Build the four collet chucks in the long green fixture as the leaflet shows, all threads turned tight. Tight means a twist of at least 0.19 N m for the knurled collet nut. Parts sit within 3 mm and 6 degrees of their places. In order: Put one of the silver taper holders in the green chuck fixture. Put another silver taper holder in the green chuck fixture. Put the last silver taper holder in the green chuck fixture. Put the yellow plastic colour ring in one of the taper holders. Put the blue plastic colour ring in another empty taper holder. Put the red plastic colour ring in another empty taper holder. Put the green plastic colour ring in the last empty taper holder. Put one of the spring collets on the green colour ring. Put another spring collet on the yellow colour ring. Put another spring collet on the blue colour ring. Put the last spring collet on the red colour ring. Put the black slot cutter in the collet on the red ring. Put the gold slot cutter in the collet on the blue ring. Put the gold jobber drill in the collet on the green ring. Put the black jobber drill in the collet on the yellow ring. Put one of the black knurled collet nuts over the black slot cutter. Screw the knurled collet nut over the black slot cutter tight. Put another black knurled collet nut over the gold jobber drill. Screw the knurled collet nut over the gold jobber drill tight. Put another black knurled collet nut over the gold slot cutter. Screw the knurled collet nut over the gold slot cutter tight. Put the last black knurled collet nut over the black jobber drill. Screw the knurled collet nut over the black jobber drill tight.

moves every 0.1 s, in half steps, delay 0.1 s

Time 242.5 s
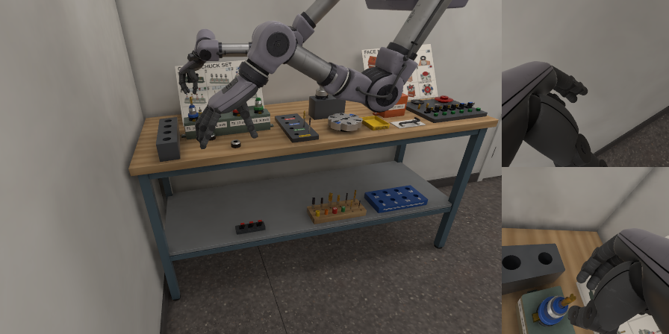C530 R432581566499600496417501556030t515524624i522569625m505569625r489540565l473538559e533535548 L484567405500600500598500517096t515512623i526395624m505394625r484394622l460398603e577552434

R602488500501494497500
R616496499502492499500
R625500498500492500500
R627502499499494498500
R627502499501494497500
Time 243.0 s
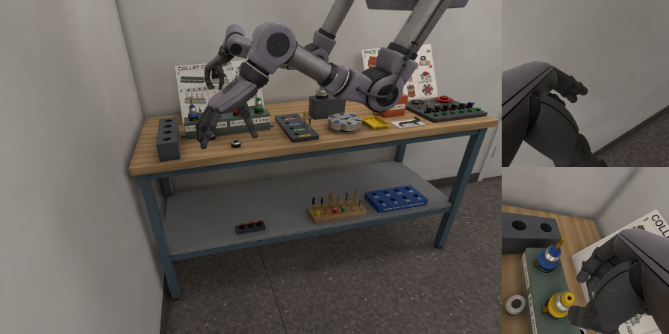C530 R465579565499600497414500550030t515524624i522569625m505569625r489540565l473538560e565555555 L485567405500600500598500517096t515512623i526395624m505394625r484394622l460398603e577552434

R629500498501492497500
R629502498499492498500
R630502500499492498500
R629502498501494497500
R629502498501494497500
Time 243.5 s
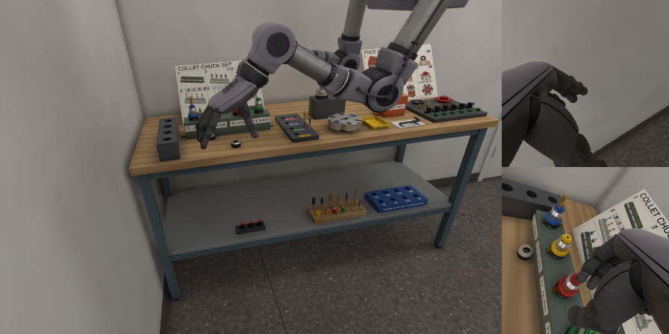C530 R497578565499600499411500545030t515524624i522569625m505569625r489540565l473538560e591559561 L485567405500600500598500517096t515512623i526395624m505394625r484394622l460398603e577552434

R627502499499492498500
R627502499499492498500
R627504499499494498500
R626516497499494498500
R620532497499492498500
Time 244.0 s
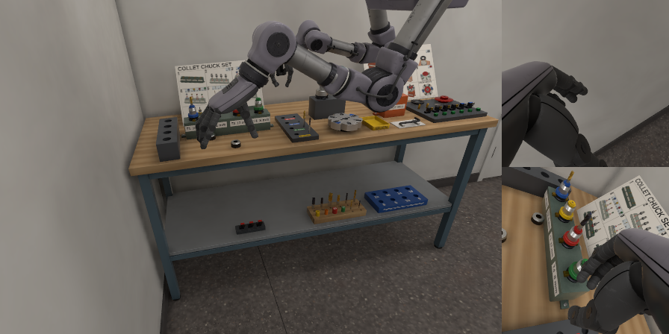C530 R532579564500600499408500539030t515524624i522569625m505569625r489540565l473538560e630551563 L485567405500600500598500517096t515512623i526395624m505394625r484394622l460398603e577552434

R599554498502494499500
R578572500502494499500
R549574500
R526566501500496500500
R511552500
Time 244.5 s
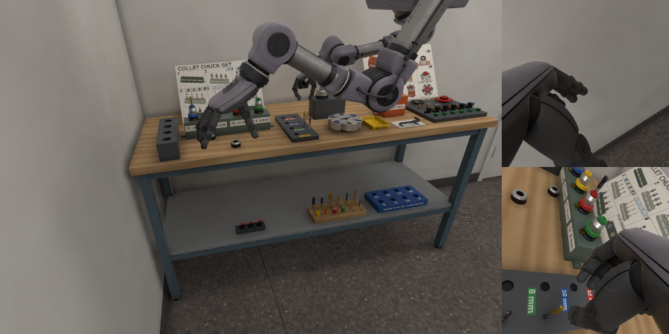C530 R553595564501600500406500534030t515524624i522569625m505569625r489540565l473538560e656533558 L485567405500600500598500517096t515512623i526395624m505394625r484394622l460398603e577552434

R504540499500498500500
R500522500
hold
hold
hold
R500518500t500503500i500497500m500497500
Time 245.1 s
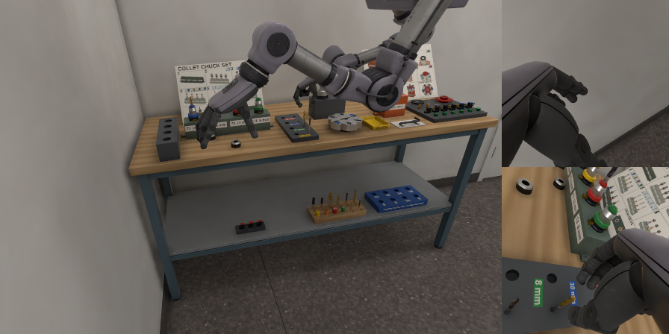C530 R554602564500600500405500533030t515524624i522569625m505569625r489540565l473538560e656533558 L485567405500600500598500517096t515512623i526395624m505394625r484394622l460398603e577552434

R498534501498498501500t500505500i500496500m500495500
R497536499i500496500m500495500
R498534501t500504500i500495500m500495500
R499530498t500504500i500496500m500495500
R500526500i500495500m500495500
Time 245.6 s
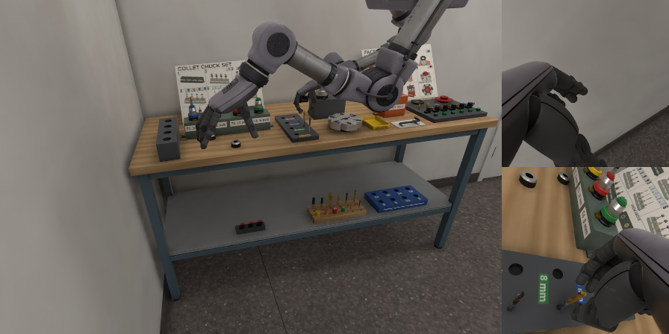C530 R554610564500600500405500532020t515529624i522564625m505564625r489540565l473538560e654535559 L485567405500600500598500517096t515512623i526395624m505394625r484394622l460398603e577552434

R500524500t500503500i500495500m500495500
R500522500t500504500i500495500m500495500
R500522500t500504500i500495500m500495500
R500520500t500504500i500495500m500495500
R500512500t500504500i500495500m500495500
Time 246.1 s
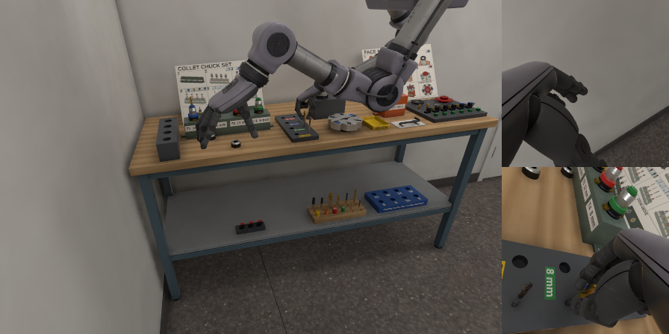C530 R554617564500600499405500532006t515535624i521556625m505555626r489540565l473538560e652537559 L485567405500600500598500517096t515512623i526395624m505394625r484394622l460398603e577552434

Rt500504500i500495500m500496500
Rt500501499i500499499m500499499
Rt501506498i500497498m500498498r500500499l500500498
Ri500498499r500500497
Rm500497499l500500497
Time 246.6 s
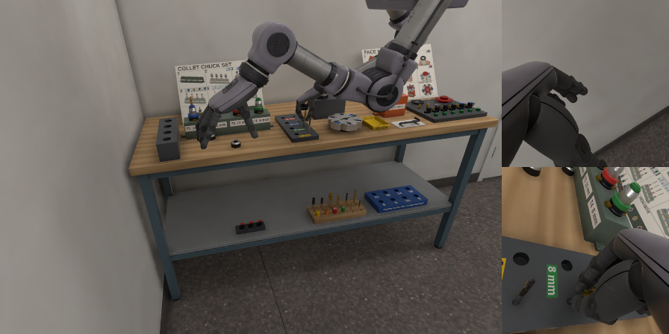C530 R554618564500600500405500532001t515537624i521553625m505552625r489540565l473538559e651538559 L485567405500600500598500517096t515512623i526395624m505394625r484394622l460398603e577552434

Ri500497499r500500497
Rr500500497l500500498
R498496501t500505499l500500498
R496476501
R489456506r500501498l500501498
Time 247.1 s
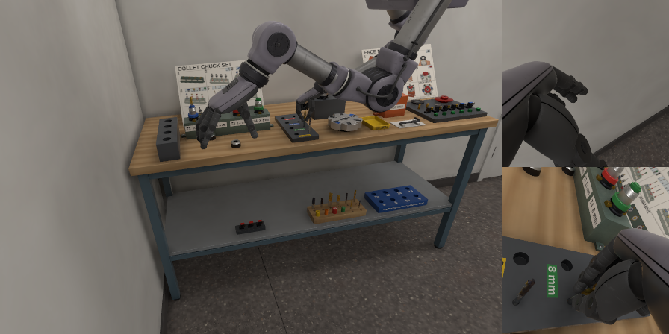C530 R554618564500600499405500532000t515538624i521553625m505552625r489541560l473538555e651538559 L485567405500600500598500517096t515512623i526395624m505394625r484394622l460398603e577552434

R466448517497498503500
R437448527496494506500
R416440532496490506500
R406434529495486504500
R402428524494484502500
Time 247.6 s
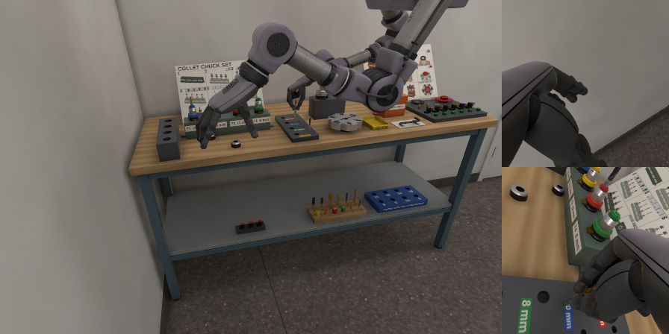C530 R542604569497600496404498528000t515538624i521553625m505552625r488541559l473539554e645538574 L485567405500600500598500517096t515512623i526395624m505394625r484394622l460398603e577552434

R406428521498484501500
R409428518502484499500
R411428517503484497500
R424438519505488496500
R439454520508490497500
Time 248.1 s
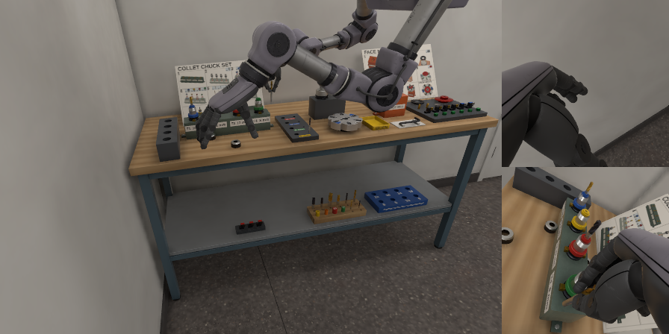C530 R516584575498600495401499513000t515538624i521553625m505552625r488541559l473539554e617532606 L485567405500600500598500517096t515512623i526395624m505394625r484394622l460398603e577552434

R453474517508494497500
R465492515506496498500
R482500509
R495500504
hold
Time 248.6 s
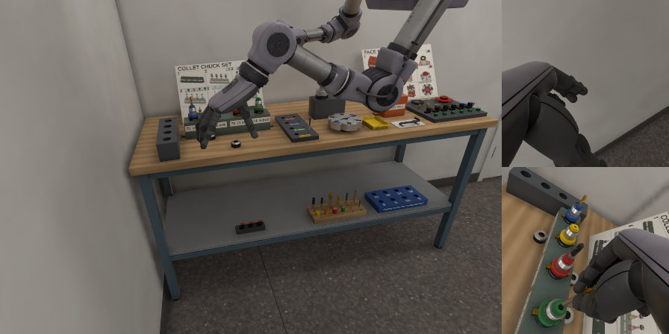C530 R504578579501600500400501507000t515538624i521553625m505552625r488541559l473539554e603530612 L484567405500600500598500517096t515512623i526395624m505394625r484394622l460398603e577552434

hold
hold
hold
R499510503
R497520503499500498500
R496522501
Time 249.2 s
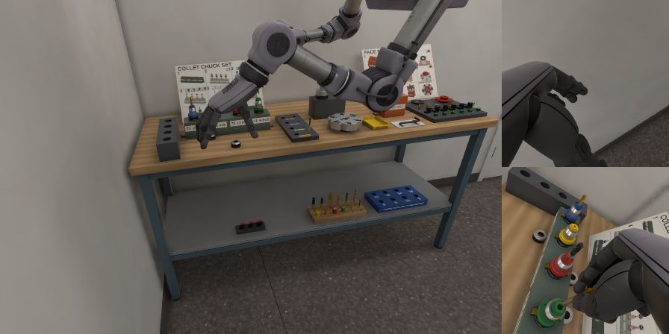C530 R504579579500600500400500507000t515538624i521553625m505552625r488541559l473539554e604530611 L485567406500600500598500517096t515512623i526395624m505394625r484394622l460398603e577552434

R496520501501500497500
R499512503
hold
hold
R500500500
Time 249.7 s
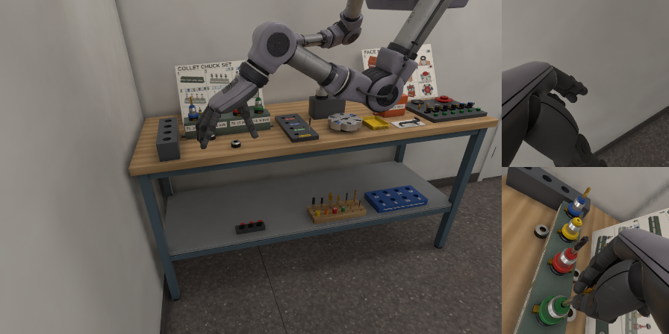C530 R503583580502600500400502507000t515538624i521553625m505552625r488541559l473539554e604535607 L485567405500600500598500517096t515512623i526395624m505394625r484394622l460398603e577552434

hold
hold
hold
R499504498
R499508498
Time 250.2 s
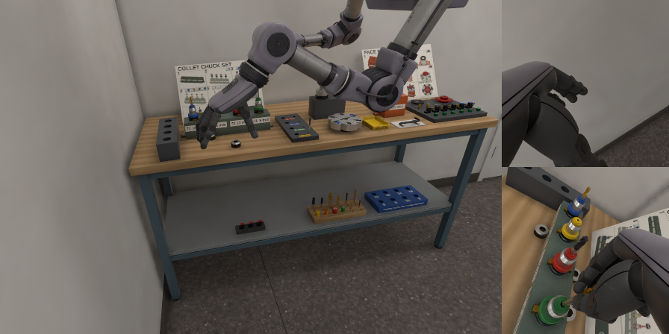C530 R503583580502600500400502507000t515538624i521553625m505552625r488541559l473539554e604535607 L485567405500600500598500517096t515512623i526395624m505394625r484394622l460398603e577552434

R500510500
R501510502
R500510500
R499510498
R500510500
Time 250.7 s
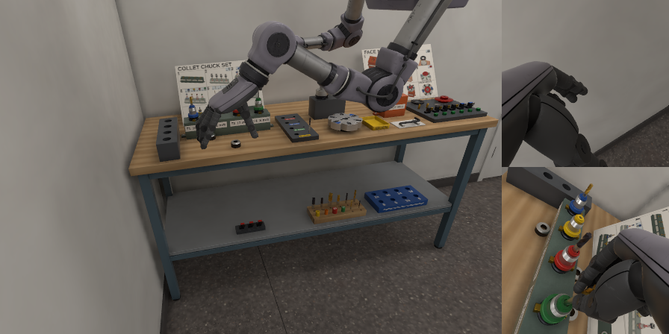C530 R503586580502600500400502507000t515538624i521553625m505552625r488541559l473539554e605538604 L485567405500600500598500517096t515512623i526395624m505394625r484394622l460398603e577552434

R500510500
R500510500
R500510500
R500510500
R500510500
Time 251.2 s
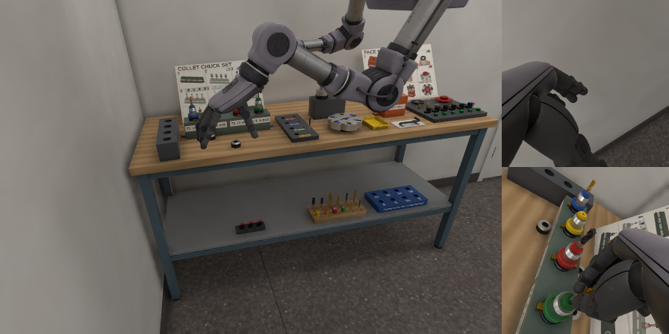C530 R503589580502600500400502507000t515538624i521553625m505552625r488541559l473539554e606540601 L485567405500600500598500517096t515512623i526395624m505394625r484394622l460398603e577552434

R500510500
R500510500
R500510500
R500508500
R500504500
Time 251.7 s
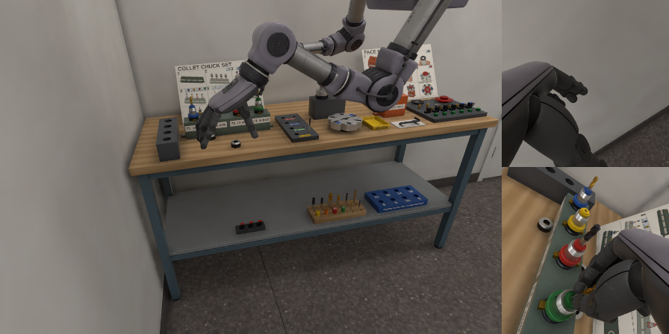C530 R503592580502600500400502507000t515538624i521553625m505552625r488541559l473539554e606542599 L485567405500600500598500517096t515512623i526395624m505394625r484394622l460398603e577552434

R500502500
hold
hold
Rt501504498i500498499m500498499
Rt500501500i500499500m500499500
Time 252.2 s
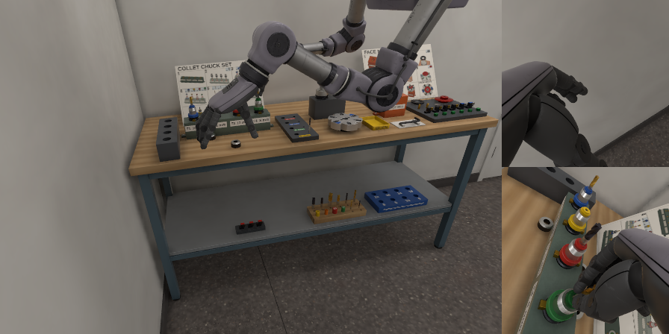C530 R503592580502600500400502507000t515538624i521553625m505552625r488541559l473539554e606542598 L485567405500600500598500517096t515512623i526395624m505394625r484394622l460398603e577552434

Rt500499500i500501500m500501500
R500498500
R500488500t500499500i500501500m500501500
R500476500t500499500i500501500m500501500
R500464500t500497500i500503500m500504500
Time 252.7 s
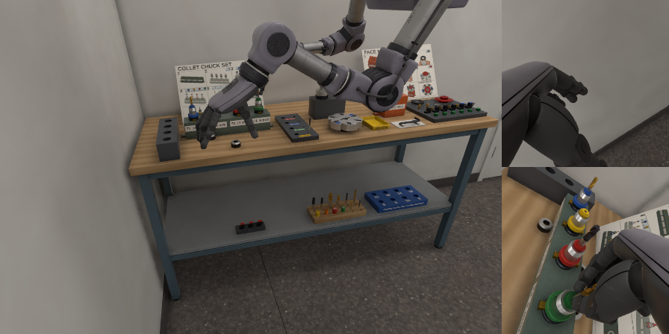C530 R503590580502600500400502507003t515536624i521555625m505553626r488541559l473539554e606541599 L485567405500600500598500517096t515512623i526395624m505394625r484394622l460398603e577552434

R500456500499500498500t500494500i501507500m500509500r500499502l500500502
R499452503t500491500i501510500m500511500r500499505l500499504
R499454503t500492500i501510500m500510500r500499505l500499504
R500474500t500496500r500500504l500499503
Rr500500503l500500502
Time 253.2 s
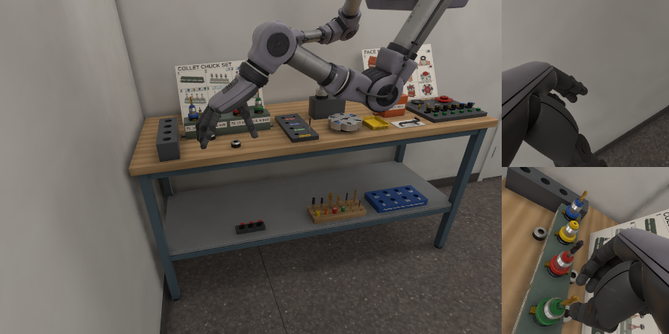C530 R503579580503600500400503507024t515527624i522566625m505566626r489540563l473538557e602531610 L485567406500600500598500517096t515512623i526395624m505394625r484394622l460398603e577552434

hold
R500500500l500500501
R502496499t500499500m500501500
R513480489499496498500i500501500
R528468477499490496500
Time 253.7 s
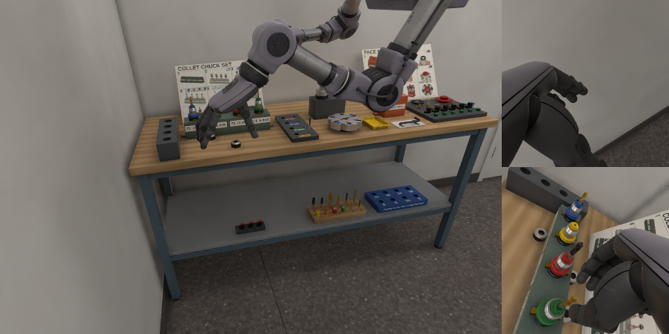C530 R504578579503600499400503507027t515526624i522568625m505568626r489540566l473538559e602530612 L485567405500600500598500517096t515512623i526395624m505394625r484394622l460398603e577552434

R552482460495482493500
R575506443492474490500
R594530437490470491500
R601544438491468493500
R602552442491468499500
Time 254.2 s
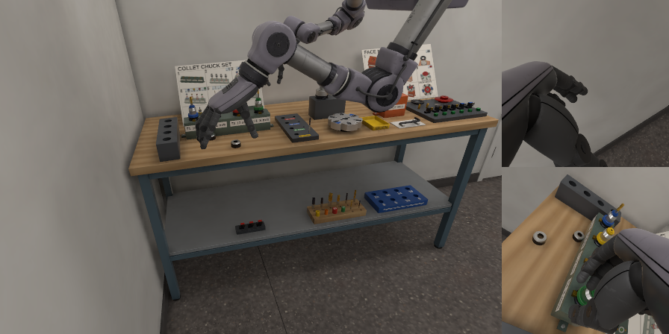C530 R523578566510599496402509485028t515526624i522569625m505568626r489540566l473538559e609521617 L485567405500600500598500517096t515512623i526395624m505394625r484394622l460398603e577552434

R606560441493468505500
R604564446497472510500
R601566449500478511500
R583562460504484511500
R561556470508488510500
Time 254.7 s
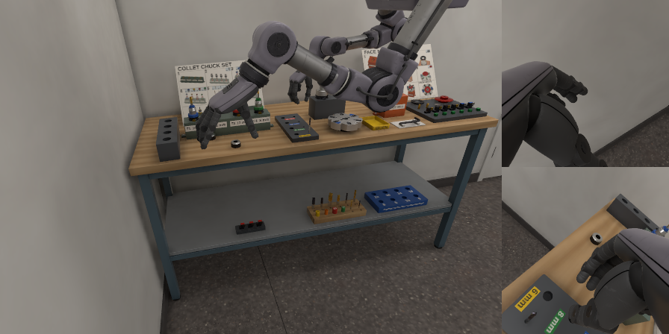C530 R550595551504600496408502461028t515526624i522569625m505568626r489540566l473538559e645532585 L485567405500600500598500517096t515512623i526395624m505394625r484394622l460398603e577552434

R541552477506492506500
R524544485503496503500
R509524495501498502500
hold
hold
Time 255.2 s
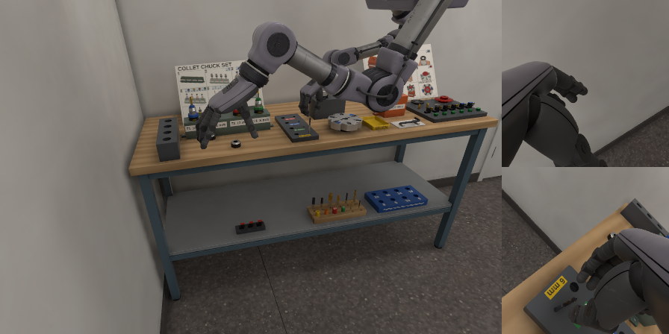C530 R558605547499600500410499456028t515526624i522569625m505568626r489540566l473538559e656532563 L485567405500600500598500517096t515512623i526395624m505394625r484394622l460398603e577552434

hold
R499518503t500504500i500496500m500496500
R499536503502500499500t500505500i500495500m500494500
R498536501t500505500i500495500
R500530500t500505500i500495500m500494500
R500524500t500504500i500495500m500494500
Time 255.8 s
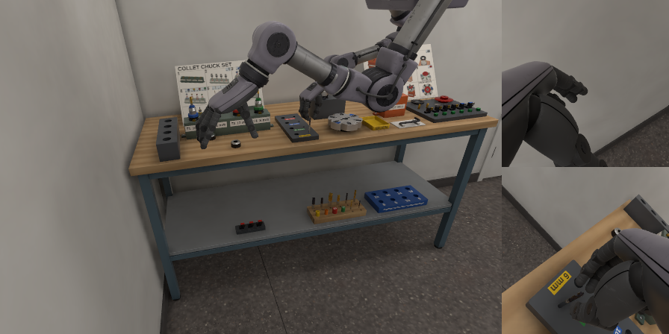C530 R558611547500600500410500456019t515530624i522564625m505563626r489540566l473538559e654534562 L485567405500600500598500517096t515512623i526395624m505394625r484394622l460398603e577552434

R500524500t500504500i499495500m500494500
R500524500t500505500i499494500m500494500
R500522500t500505500i499494500m500494500
R500512500t500505500i499494500m500494500
Rt500505500i500495500
